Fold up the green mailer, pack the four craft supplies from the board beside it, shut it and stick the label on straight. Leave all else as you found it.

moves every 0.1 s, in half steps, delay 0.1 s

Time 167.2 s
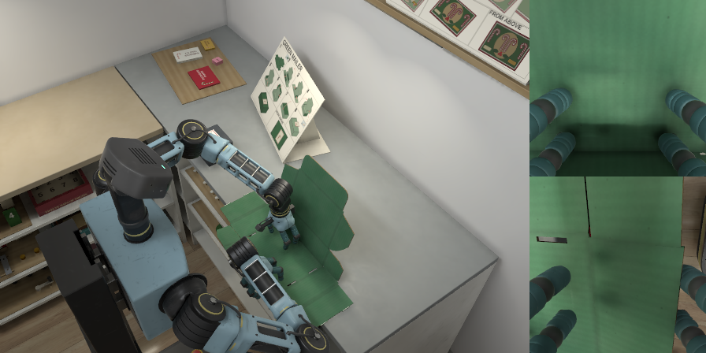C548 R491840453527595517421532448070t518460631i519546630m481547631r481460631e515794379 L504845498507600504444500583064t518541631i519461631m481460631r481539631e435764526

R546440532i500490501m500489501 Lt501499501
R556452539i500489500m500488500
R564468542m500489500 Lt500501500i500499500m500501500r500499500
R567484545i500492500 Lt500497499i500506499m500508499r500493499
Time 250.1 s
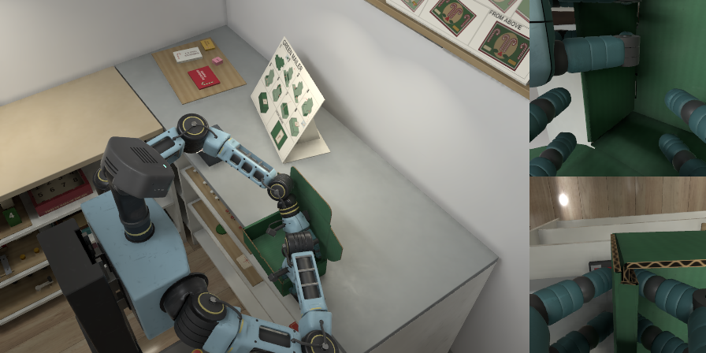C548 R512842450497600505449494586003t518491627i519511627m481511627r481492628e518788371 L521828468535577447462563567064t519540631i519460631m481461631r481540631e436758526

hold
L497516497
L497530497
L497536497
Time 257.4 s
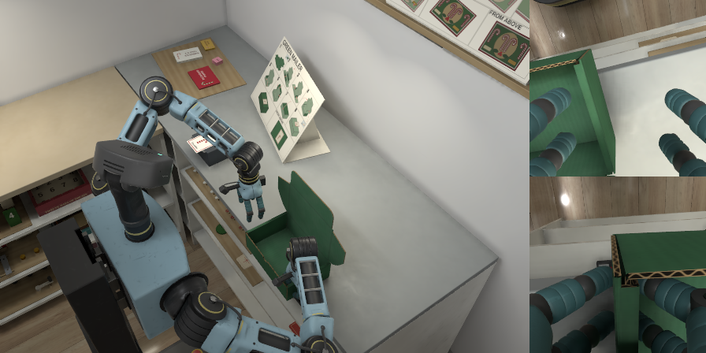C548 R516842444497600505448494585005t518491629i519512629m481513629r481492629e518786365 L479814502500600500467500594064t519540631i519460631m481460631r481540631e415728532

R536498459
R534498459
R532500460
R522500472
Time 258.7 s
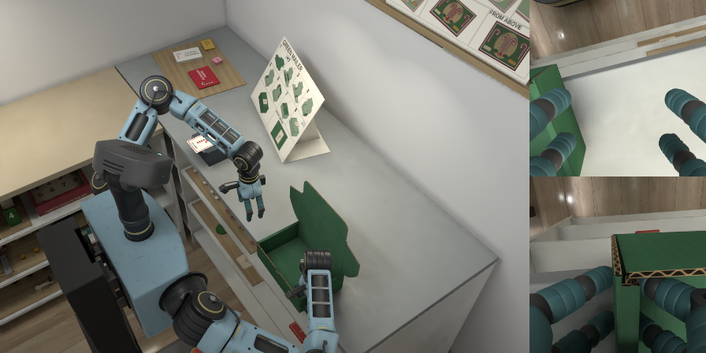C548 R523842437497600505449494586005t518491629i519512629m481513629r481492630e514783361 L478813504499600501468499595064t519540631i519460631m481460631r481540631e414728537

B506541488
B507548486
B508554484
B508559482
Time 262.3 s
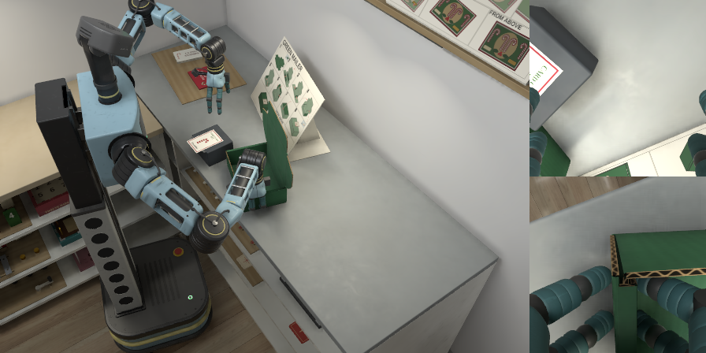C548 R480842529499600505474494596013t518487630i519515629m481516629r481488629e453783454 L444805633501600499527501596112t519566631i519435631m481435632r481565631e373740669

R497414497t500476501i500522501m500521501r500474501 L439460652504550502500
R496382490504496502500i500516501m500515501 L442462655504546502500
R499370477507492505500r500492500 L443466657503544503500
R505364445518478511500 L448466658503542503500
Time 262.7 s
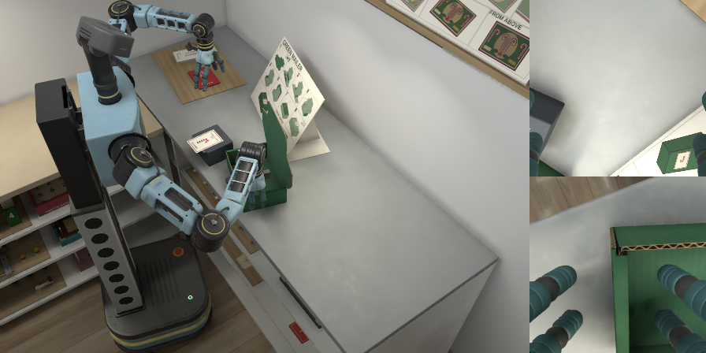C548 R480828528498600507473493596060t518462631i519538631m481538631r481462631e454778452 L434799659501600499553500585112t519566631i519434631m481434631r481566631e357749671

R511362418527466519500 L452468657504540502500
R515358399537458524500 L453470659503538500500
R514352397539456527500 L453472659503538500500
R511346407541456525500 L455472660503538500500
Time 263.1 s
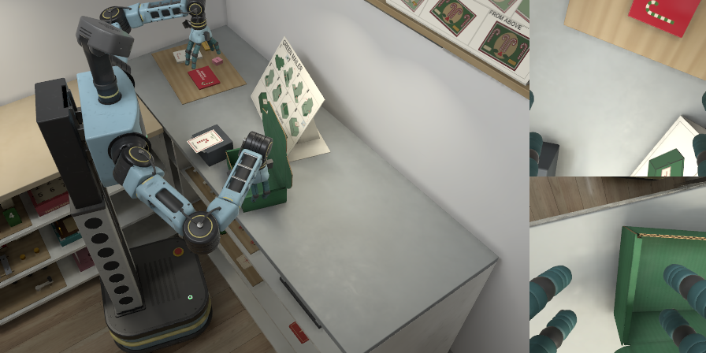C548 R482805516486597521458475587063t518461631i519540631m481540631r481460631e447768441 L427794685501600499572500570112t519566631i519434631m481434631r481566631e352752671

R509344420538456522500 L458472657504536502500
R507364435533462519500 L463476637504530502500
R505388448526470517500e519472513 L469480610506526500500
R503408458519474515500e511448506 L473482590504522499500e533474498
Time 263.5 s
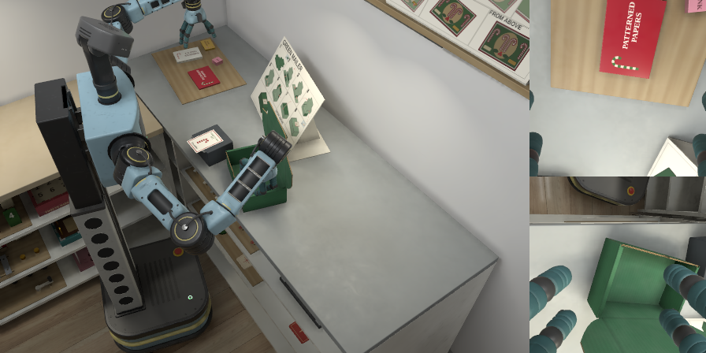C548 R483780503468588535444453568063t518461631i519540631m481540631r481460631e447763440 L420790711500600498584501554112t519566631i519434631m481434631r481566631e357749671

R501420465516480512500 L477484576504518499500
R500442476512486508500e499438498 L483486553e527478497
hold
R499490493 L497496508503502500500
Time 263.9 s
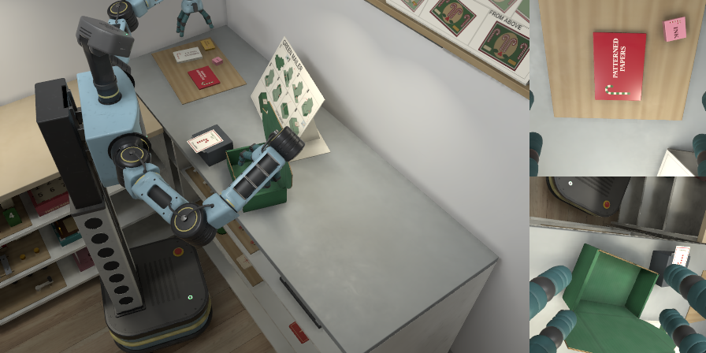C548 R484768498458582539440443556063t518461631i519540631m481540631r481460631e447754440 L416788722501600499589500546112t519566631i519434631m481434631r481566631e362746671

hold
hold
hold
R499500498
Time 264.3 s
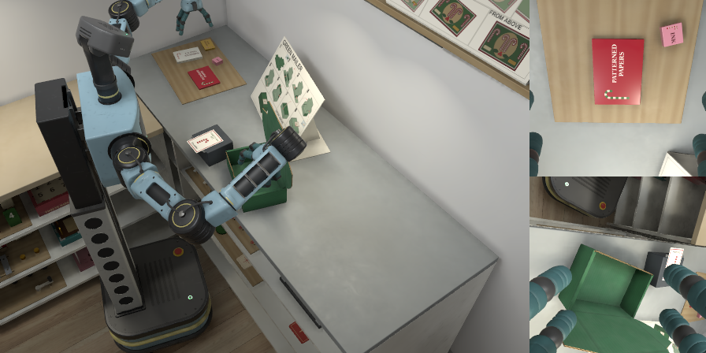C548 R484767498458582539440442556063t518461631i519540631m481540631r481460631e447753440 L416788723500600499589500545112t519566631i519434631m481434631r481566631e362746671

hold
R499502498
L499498496
hold
hold
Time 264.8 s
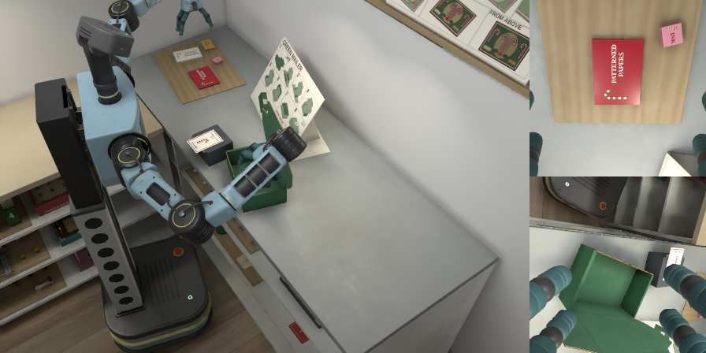C548 R484767498458582539440442556063t518461631i519540631m481540631r481460631e447753440 L416788723500600500589500545112t519566631i519434631m481434631r481566631e362746671

hold
L499500498
R497506497e501506502 L499506498e504506499
R497518497e501518502 L499518498e504516499
R499534498e501534502 L499532498e503532500
R499548498e500544500 L499546498e500542500
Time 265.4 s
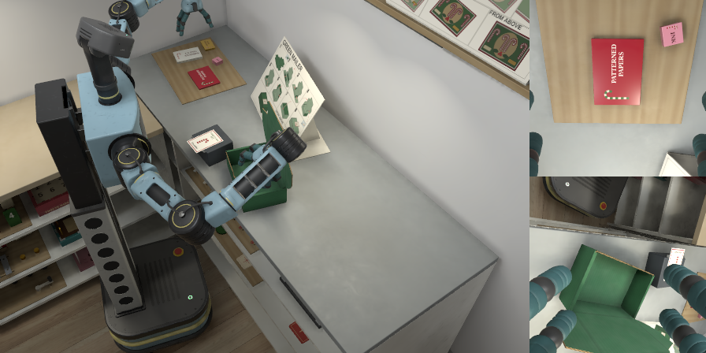C548 R484769498458582539440442556063t518461631i519540631m481540631r481460631e446756440 L416790723500600500589500545112t519566631i519434631m481434631r481566631e362748671

R499556498e500548500 L499554498e500548500
R499558498e499550498 L496556498e500552500
R499556498e500554500 L497556497e500556500
R499550498e501552502 L497552497e503552500
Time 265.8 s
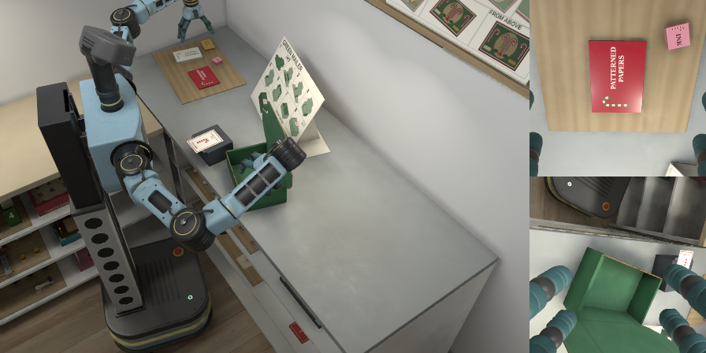C548 R484778498458582539440442556063t518461631i519540631m481540631r481460631e446764440 L416799723500600500589500546112t519566631i519434631m481434631r481566631e361757671

R497554497e501556502 L499554498e503554500
R499552498e501554502 L499550498e503552500
R499550498e501550502 L499548498e503550500
R499546498e501548502 L497544497e503546500
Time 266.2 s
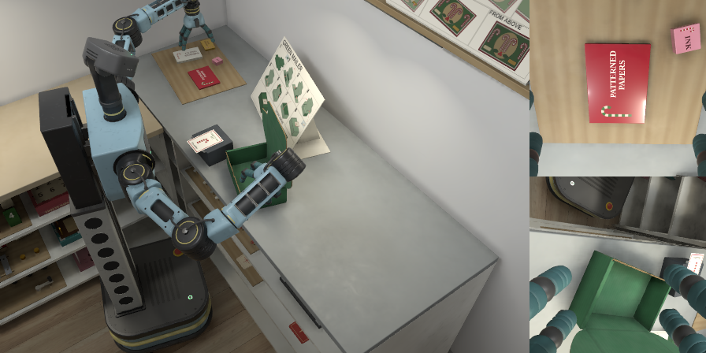C548 R484788498458582539440442556063t518461631i519540631m481540631r481460631e446773440 L416808723500600500589500545112t519566631i519434631m481434631r481566631e362766671

R497546497e501550502 L497546497e503548500
R497552497e501554502 L499550498e503552500
R499548498e501550502 L499548498e503550500
R499548498e501546502 L499546498e503546500
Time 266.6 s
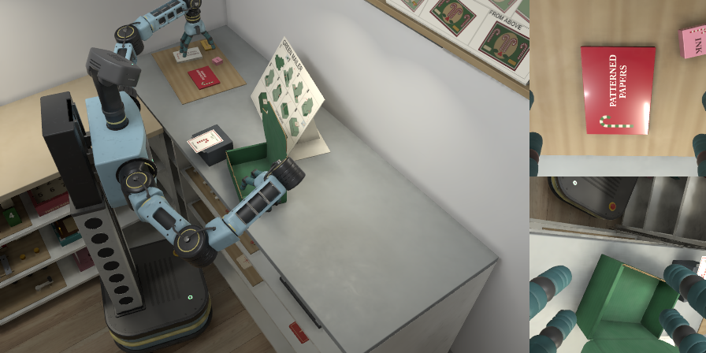C548 R484796497458582539440442556063t518461631i519540631m481540631r481460631e446781440 L416816723500600500589500545112t519566631i519434631m481434631r481566631e362774671

R499546498e501546502 L499544498e502544499
R497546500e501548502 L499546498e503546500
R499544498e501546502 L499544498e503544500
R499540498e503542503 L499540498e503542500
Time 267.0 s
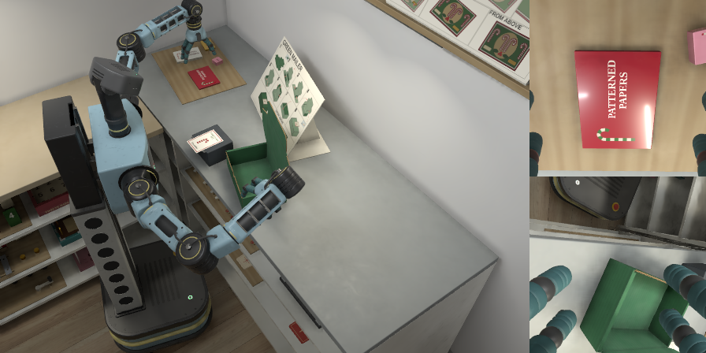C548 R484804498458582539440442556063t518461631i519540631m481540631r481460631e446789440 L417824723500600500589500545112t519566631i519434631m481434631r481566631e362782671

R499532498e503538503 L499530498e504538499
Re504528505 Le504528499
hold
hold
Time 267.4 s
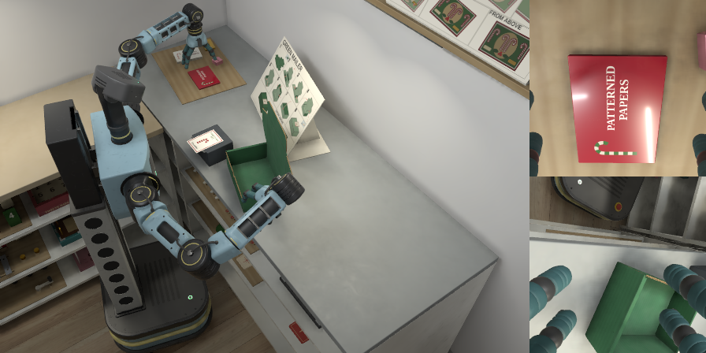C548 R484809498458582539440442556063t518461631i519540631m481540631r481460631e447794440 L417829723500600500589500545112t519566631i519434631m481434631r481566631e362787671

hold
L506524479
L515548463501500502500
L518564454
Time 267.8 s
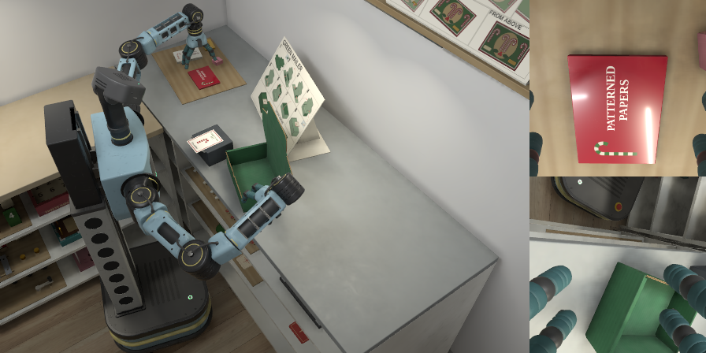C548 R484809498458582539440442556063t518461631i519540631m481540631r481460631e447794440 L417831722500600500589500546112t519566631i519434631m481434631r481566631e360789671

L515566460
L509558474
L504548486
L500530494
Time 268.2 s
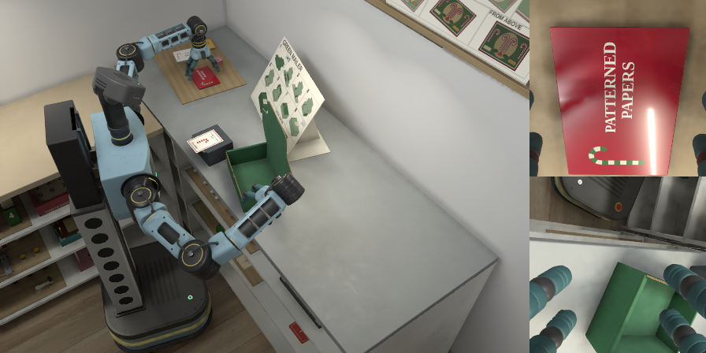C548 R484809498458582539440442556063t518461631i519540631m481540631r481460631e447794440 L420841716499600501589500545112t519566631i519434631m481434631r481566631e358792671

hold
hold
hold
hold
Lt500495500i500505500m500505500r500494500
